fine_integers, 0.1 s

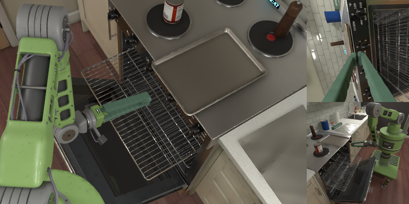R 376 -438 379, 12 -95 -28, -3 28 -96, 0. Camera -156 -156 1498, 40 -24 -88, -41 -91 6
37594,-43816,37893,-1547,24459,-18381,0

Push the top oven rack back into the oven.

38034,-42792,35821,-1581,24704,-18096,0
